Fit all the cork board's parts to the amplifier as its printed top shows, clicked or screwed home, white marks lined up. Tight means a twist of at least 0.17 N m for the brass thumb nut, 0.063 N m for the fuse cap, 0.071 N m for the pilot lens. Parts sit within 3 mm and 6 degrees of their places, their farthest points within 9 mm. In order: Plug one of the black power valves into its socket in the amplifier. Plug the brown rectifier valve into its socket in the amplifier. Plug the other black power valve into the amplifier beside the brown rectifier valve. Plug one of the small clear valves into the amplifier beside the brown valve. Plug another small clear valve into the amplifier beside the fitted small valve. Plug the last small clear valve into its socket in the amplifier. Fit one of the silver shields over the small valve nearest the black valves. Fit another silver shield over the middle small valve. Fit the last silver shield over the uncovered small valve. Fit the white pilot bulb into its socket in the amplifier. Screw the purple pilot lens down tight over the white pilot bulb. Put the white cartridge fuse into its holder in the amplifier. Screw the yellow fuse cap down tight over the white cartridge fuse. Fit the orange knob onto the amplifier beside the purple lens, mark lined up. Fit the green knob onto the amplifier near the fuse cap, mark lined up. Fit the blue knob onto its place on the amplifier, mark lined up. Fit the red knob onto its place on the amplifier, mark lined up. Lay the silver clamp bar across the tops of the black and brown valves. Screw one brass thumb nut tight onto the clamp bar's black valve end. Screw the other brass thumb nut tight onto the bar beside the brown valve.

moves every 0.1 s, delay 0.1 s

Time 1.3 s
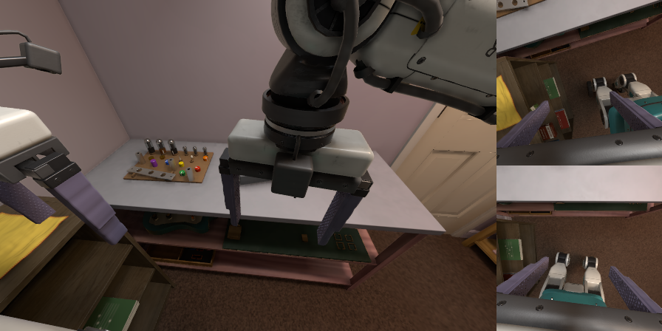C539 R513564286500600500597500477128e585515279 L437558283500600500597500477128e372504248 E513540

hold
R505500499e507496496
R513500498e515492491
R526500497e526485482
R537500495e536488476
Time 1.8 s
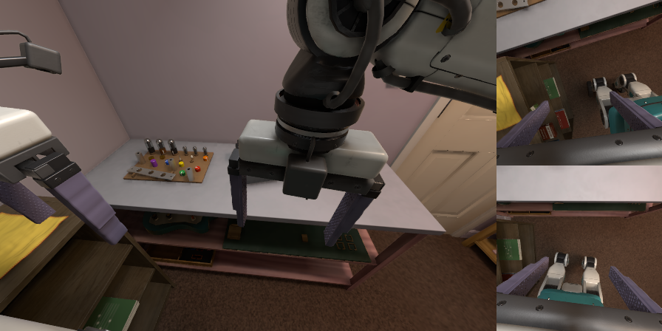C539 R519564285500600500597500477128e592512274 L437558283500600500597500477128e372504248 E513540

R544499493e540499475
R546500493e540508475
R546500494e538511473
R546500493e535512471
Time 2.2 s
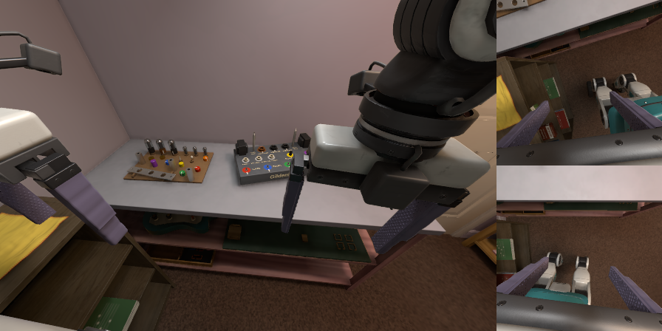C539 R539564282499600500597501477128e609514263 L437558283500600500597500477128e372505248 E513540

R547500493e533506465
R547500493e531502460
R546500493e528507461
R546500494e524513464
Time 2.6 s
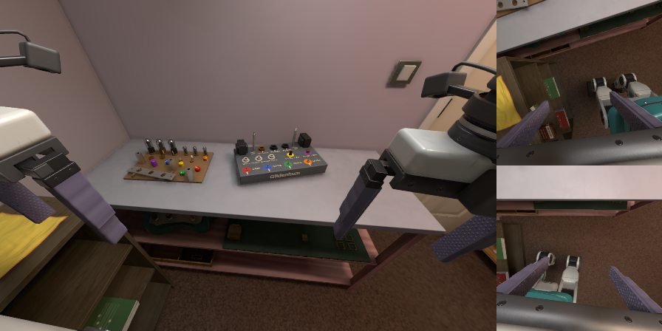C539 R559564279499600500597501477128e624517246 L437558283500600500597500477128e372504248 E513540

R544500495e520513466
R539500495
R530500495
R521500497
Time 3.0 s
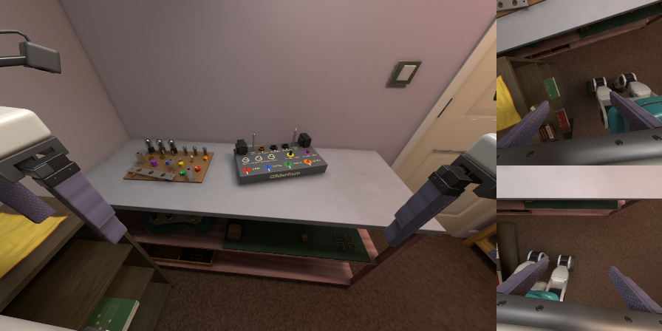C539 R576564277499600500597501477128e631522232 L437558283500600500597500477128e372504248 E513540

R512500499
hold
hold
hold
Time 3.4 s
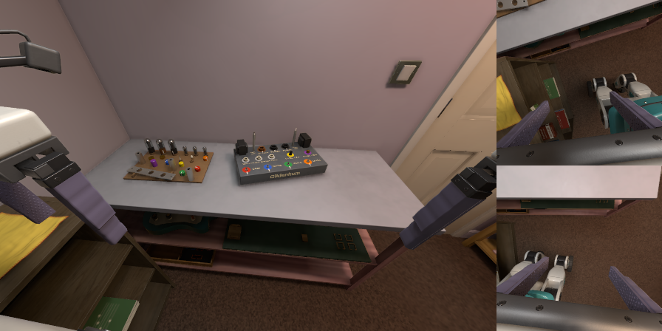C539 R579564276500600500597500477128e632523230 L437558283500600500597500477128e372504248 E513540

B503500504
B511500515
R500500501 B522501530
B533501544
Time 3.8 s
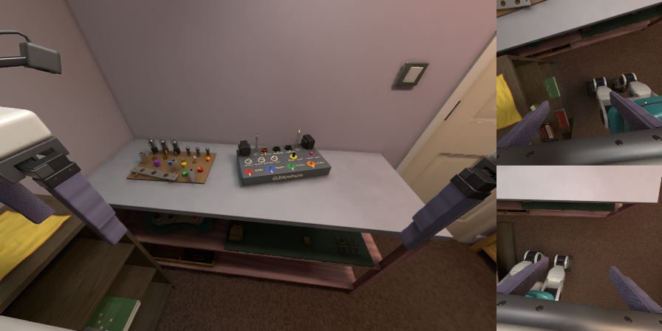C539 R579564277500600500597500477128e632524228 L437557283500600500597500477128e373504249 E513540

R499500503 L499501502 B541502556
B546503564
L499500500 B550503569
B551503570
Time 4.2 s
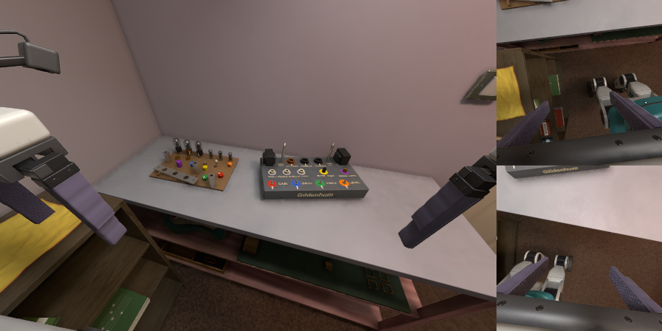C539 R579564277500600500597500477128e631523224 L437558283500600500597500477128e372505249 E513540

B550503569
B546503563
B539502555
B531502543
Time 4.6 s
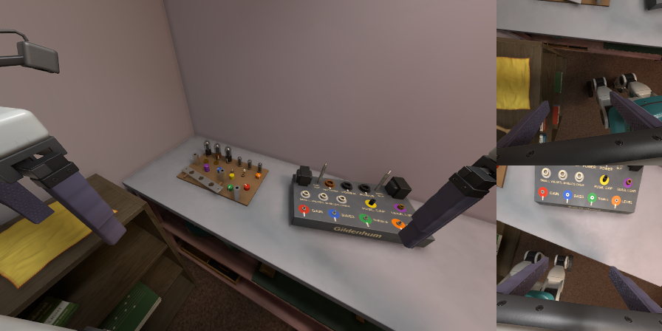C539 R579564277500600500597500477128e632523225 L437558283500600500597500477128e372505248 E513540

B521501530
L500500499 B510500515
R501500498 L501500499
hold
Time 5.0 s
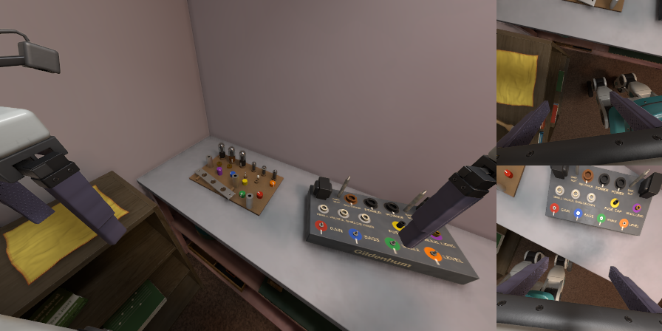C539 R579564276500600500597500477128e632523230 L437558283500600500597500477128e372504248 E513540

hold
hold
hold
hold
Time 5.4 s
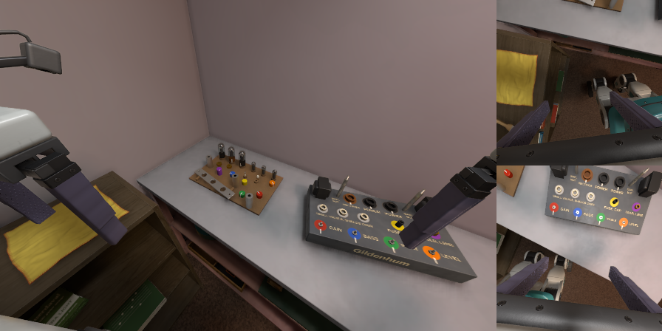C539 R579564277500600500597500477128e632523230 L437558283500600500597500477128e372504248 E513540

B500500499
B500500495
B501500487
B501500477
B502500468
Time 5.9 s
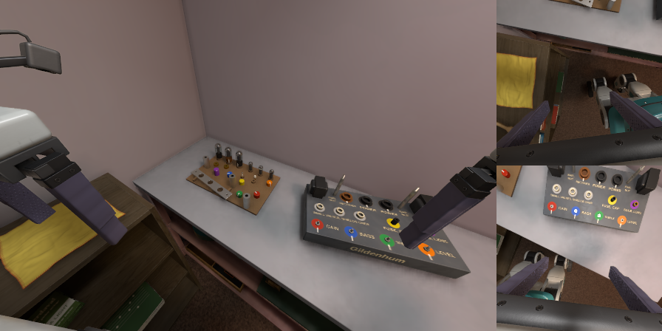C539 R579564277500600500597500477128e632523231 L438558283500600500597500477128e372504247 E513540

R501500499 L501500500 B502500459
B502500452
B503500445
B503500438
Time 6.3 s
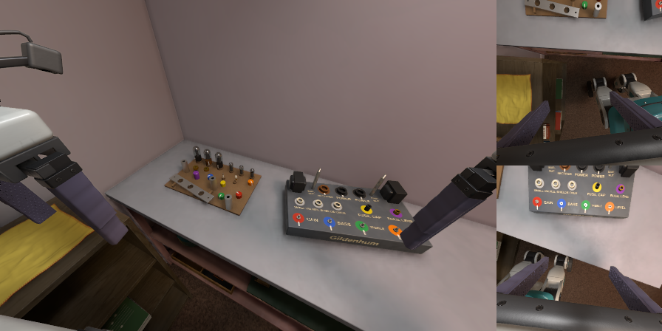C539 R580564276500600500597500477128e632523233 L438558283500600500597500477128e372504245 E513540

L500500501 B503500433
B503499428
B504499425
L501500500 B504500422
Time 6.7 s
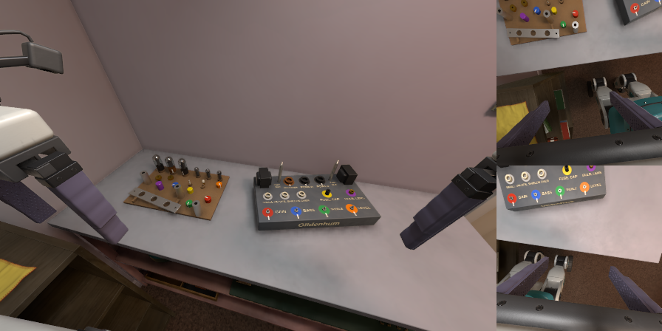C539 R580564276500600500597500477128e632523230 L438558283500600500597500477128e373504248 E513540

B504500420
R500500499 B504500420
B504500421
B504500422
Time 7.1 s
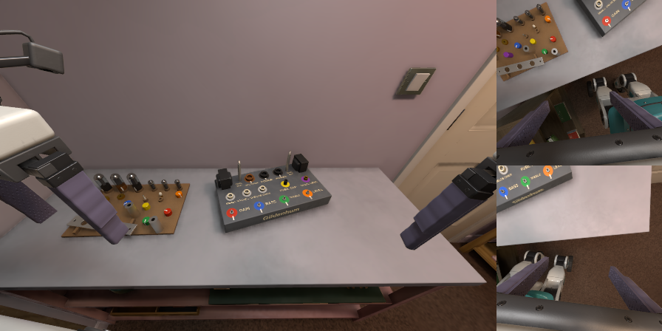C539 R580564276500600500597500477128e632524230 L438558283500600500597500477128e373504248 E513540

B504500425
B503499429
B503499433
R500500500 B503500438
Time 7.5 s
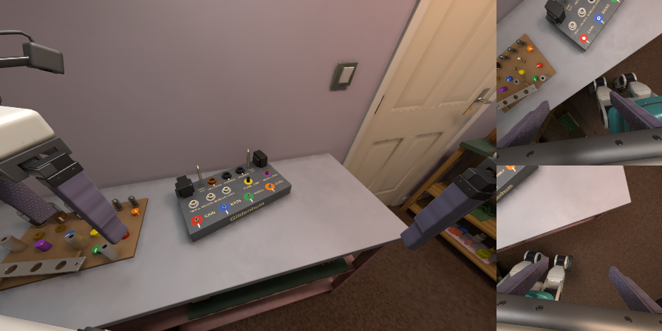C539 R580564276500600500597500477128e631524233 L438558283500600500597500477128e372504245 E513540

B503500445
B502500453
B502500461
R500500500 L499500499 B502500469
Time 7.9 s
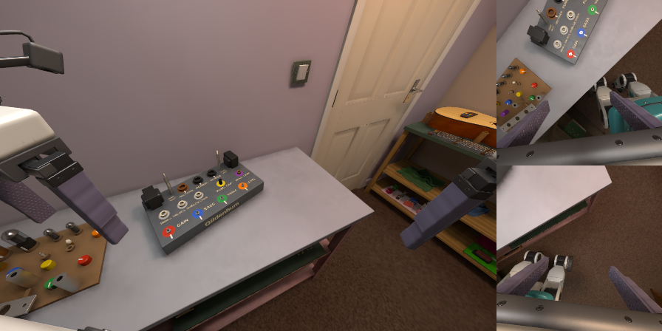C539 R580564276500600500597500477128e632524230 L438558283500600500597500477128e373504248 E513540

B501500477
R499500501 B501500486
hold
hold
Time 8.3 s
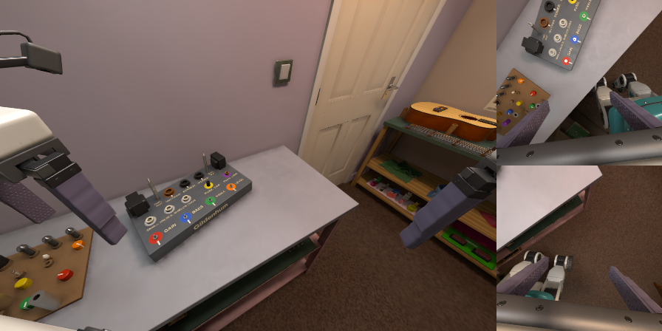C539 R579564276500600500597500477128e632523230 L438558283500600500597500477128e372504248 E513540

hold
hold
hold
hold
E509500
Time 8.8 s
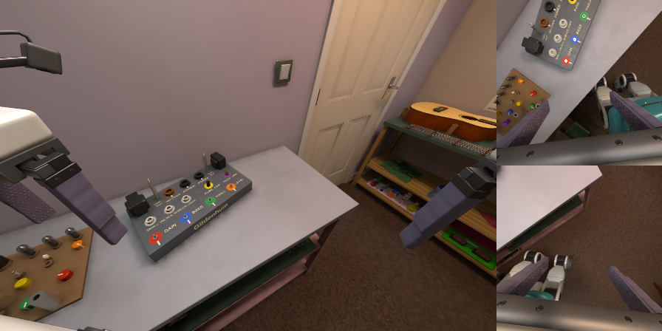C539 R579564276500600500597500477128e632523230 L438558283500600500597500477128e372504248 E513540

E533500
E566501
E598501
E620501
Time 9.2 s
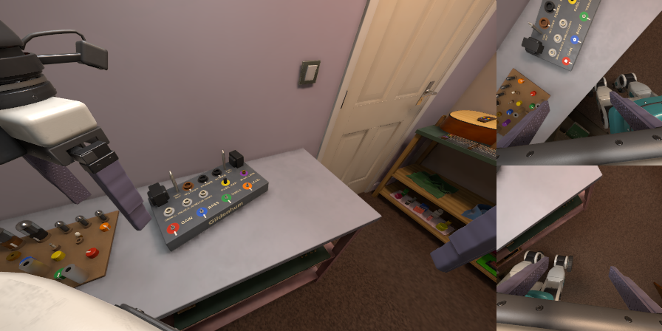C540 R588564257500600500589500455128e629523200 L452558296500600500589500455128e381504277 E527540

E627501
E618501
E593501
E558500
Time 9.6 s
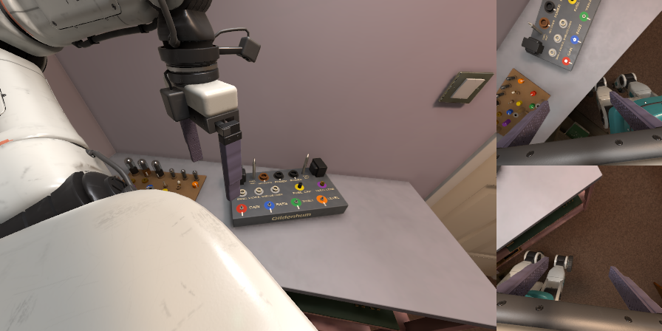C540 R592564215500600500559500420128e602523145 L488558311500600500559500420128e416504327 E554540

hold
hold
hold
hold
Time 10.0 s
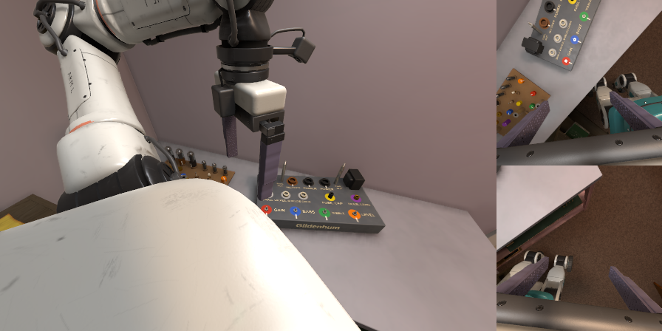C540 R589564201500600500547500412128e589523131 L500558312500600500547500412128e431504338 E562540

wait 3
L500500501
L501499504500499500500
L502498508500497499500e497499497
L503497513501495498500e494499496
L504495518502494498500e494499496
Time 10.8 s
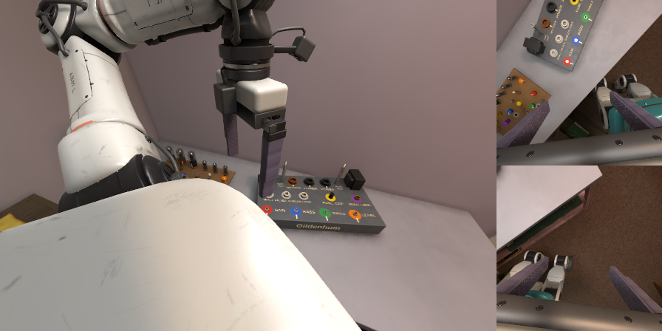C540 R589564201500600500547500412128e589523131 L501557315500600500550500413128e430504337 E562540

L503494523501492498500e493500495
L502494528501490497500e490501493
L499494533502489497500e488501492
L496494538503488497500e488501491
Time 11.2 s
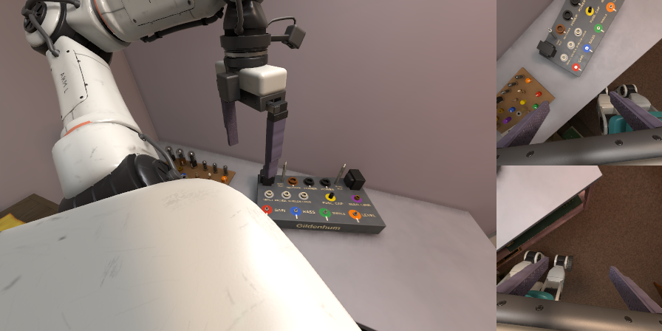C540 R589564201500600500547500412128e589523131 L502554326504600502561499421128e426505335 E562540

L492495542503486497500e487502490
L487496545503485497500e486504490
L481497547503484498500e485505490
L474499549502483498500e485506489
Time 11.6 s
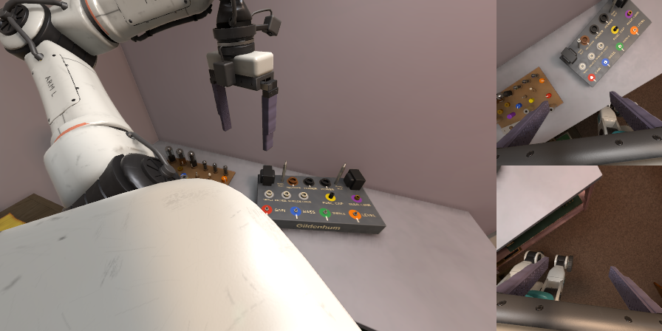C540 R589564201500600500547500412128e589523131 L497552344508599506576498436128e419507331 E562540

L468503549502483499500
L462507547502482499500
L457510544501482500500e484511488
L453513539500483500500e485516491
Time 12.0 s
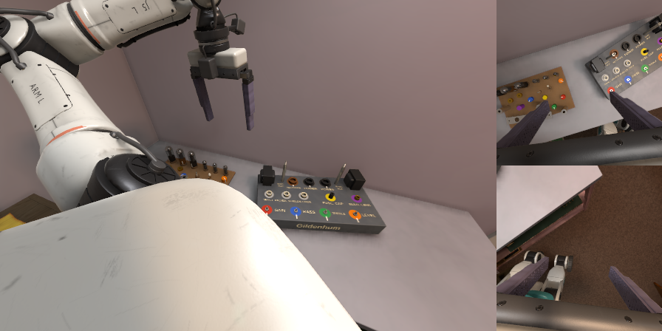C540 R589564201500600500547500412128e589523131 L482554365509599510591496458128e412511325 E562540

L450517534499483501500e486514490
L449521528498484502500e487514490
L450524522498485502500e489515492
L453525517497486502500e490516493
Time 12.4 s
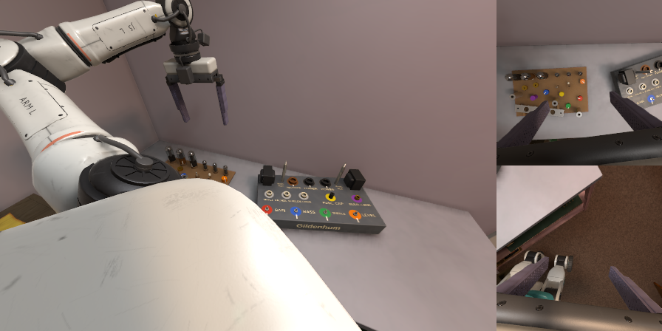C540 R589564201500600500547500412128e589523131 L461563379506599508598496481128e406518321 E562540

L456525512497488503500e491515493
L461524508497490503500e493512494
L467522504497491502500e495510496
L473519502497493502500e496510497
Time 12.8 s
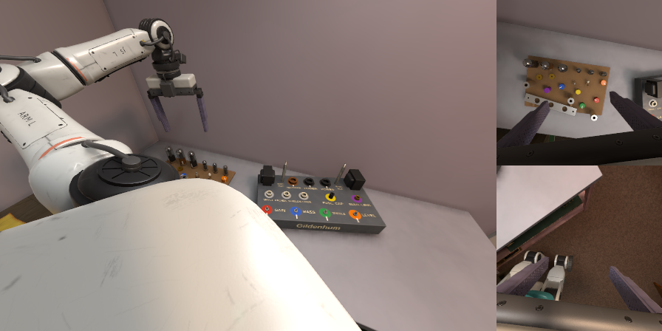C540 R589564201500600500547500412128e589523131 L442574384502600503600498499128e403524319 E562540

L479515501498495502500e497508498
L485511500498497502500e498505498
L492506499499498501500
hold
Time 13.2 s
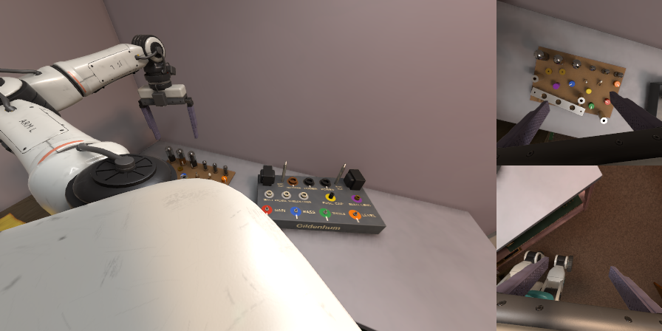C540 R589564201500600500547500412128e589523131 L434580384500600500600500506128e402527318 E562540

L500500500
hold
hold
L500505506500498500460
L501512512500496500460
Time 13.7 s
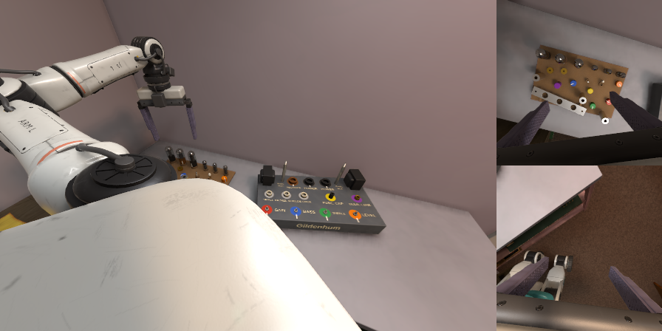C540 R589563201500600500547500412128e589523131 L434580384500600500600500507128e402527318 E562540

L502521520500492500460
L501527527500488500500
L502531530500486500460
L502532529501485500460
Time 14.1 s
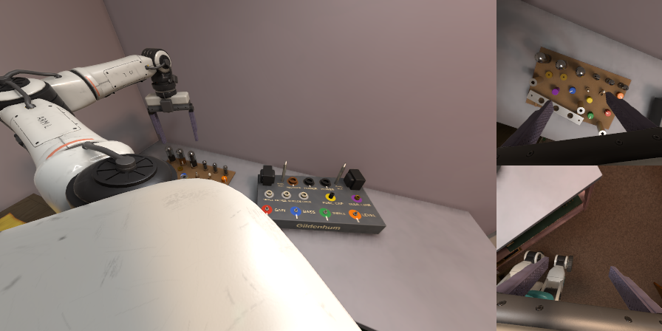C540 R589563201500600500547500412128e589523131 L434588392500600499598500519100e405528324 E562540

L501531524501486500460
L501528517501489500460
L501521510501493500471e506506508
L500514505501496500500e503505505
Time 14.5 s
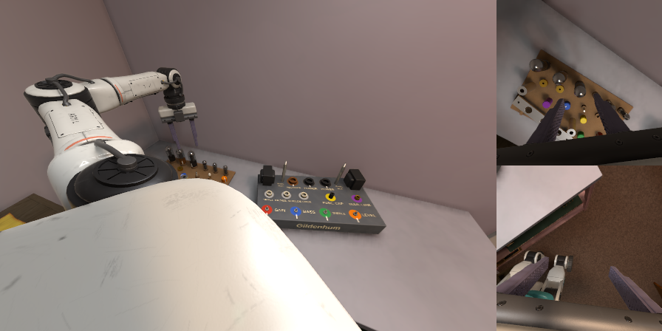C540 R589563201500600500547500412128e589523131 L435603403500600499592500539044e412531332 E562540

L500506502e500504501
Le499501499
L500500500
hold
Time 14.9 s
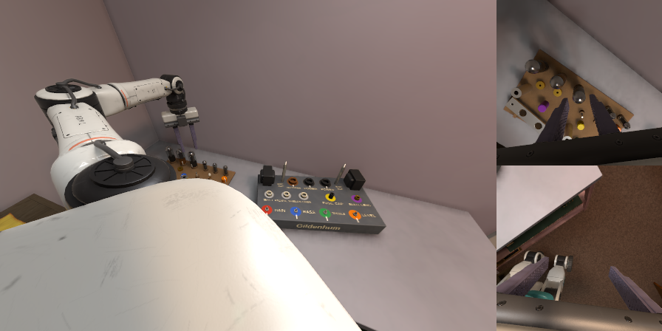C540 R589564201500600500547500412128e589523131 L435606404500600500591500541044e412532332 E562540

L500501500
L500507499
L500515499
L500520500
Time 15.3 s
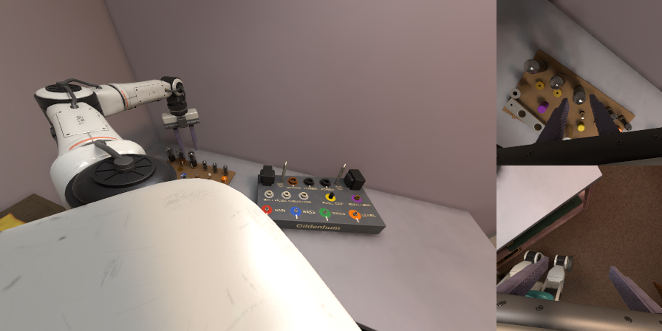C540 R589564201500600500547500412128e589523131 L435609404500600500591500541044e412533333 E562540

L500521500
L500516500
L500510500
L500505500
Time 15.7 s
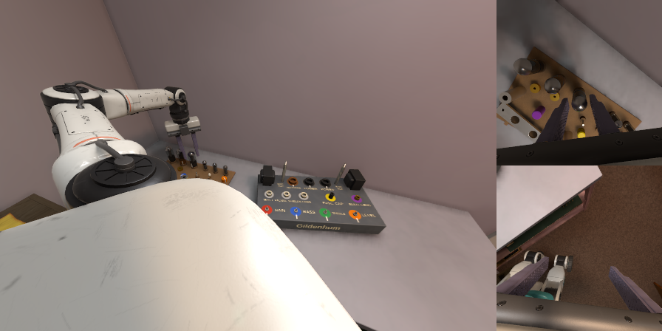C540 R589564201500600500547500412128e589523131 L435616404500600500591500541044e413533333 E562540

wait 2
L500500500500500500460
L500500500500500500460
L500500500500500500460
hold
L500500500500500500466
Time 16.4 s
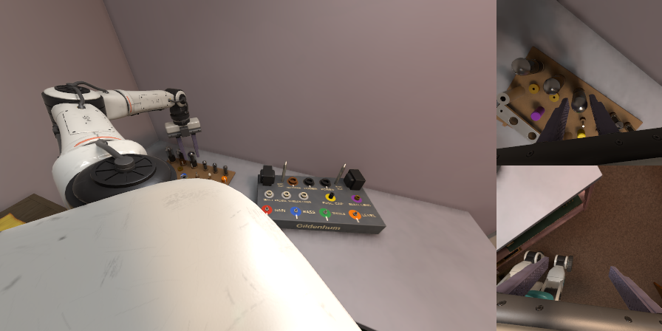C540 R589564201500600500547500412128e589523131 L435617404500600500591500541034e413533333 E562540

hold
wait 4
L500493500
L500485500
L500474499
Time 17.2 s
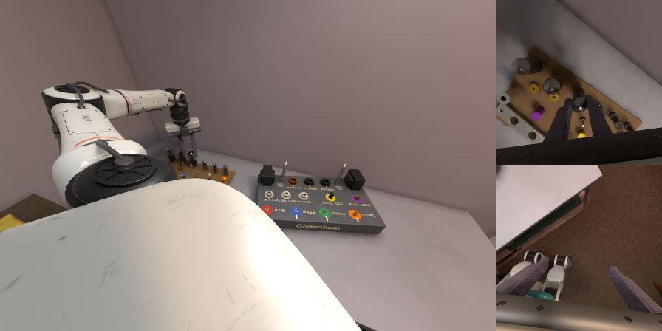C540 R589564201500600500547500412128e589523131 L435615404500600500591500541030e413533333 E562540

L502467499500499500500e497499497
L510468497
L520473494500498500500
L534479490
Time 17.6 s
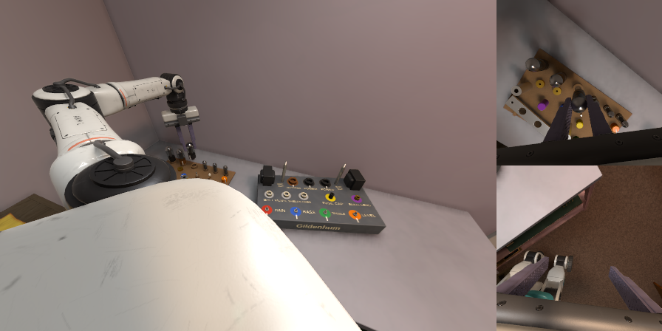C540 R589564201500600500547500412128e589523131 L437603403500600500591499542030e412532332 E562540

L546483487499498500500
L550486486499498500500
L551488486500498500500
L551489486500497499500
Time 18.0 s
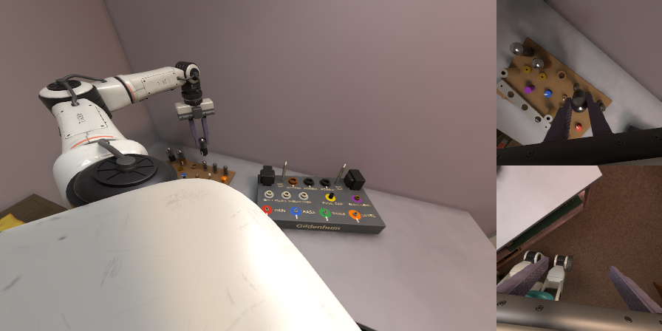C540 R589564201500600500547500412128e589523131 L457594397499600500589500545030e416531336 E562540

L552489486499497499500
L552489486499497500500
L551489485500497500500
L551489485500497499500
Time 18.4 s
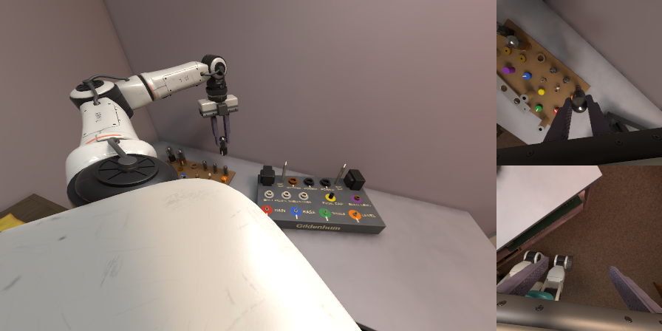C540 R589564201500600500547500412128e589523131 L477590392499600500587501549030e423533342 E562540

L551489486500497499500
L551489486500497500500
L551489486500497500500
L552489485500497499500
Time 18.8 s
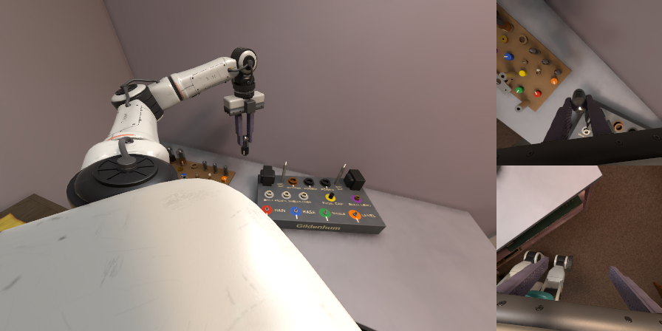C540 R589564201500600500547500412128e589523131 L503585385499600500584500554030e442539352 E562540

L552489486500497499500e544504513
L551489486500498500500e546501510
L551489486500498500500e548499507
Re500501500 L551489485500497500500e546493503
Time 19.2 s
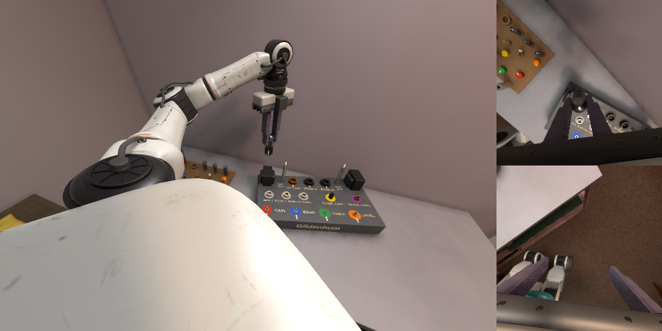C540 R589564201500600500547500412128e589523131 L526580378499600500582501557030e463539356 E562540

Re500500500 L551489485500497499500e543484500
L551489486500497499500e541478496
L551489486e544476493
L552488486501498499500e546481489
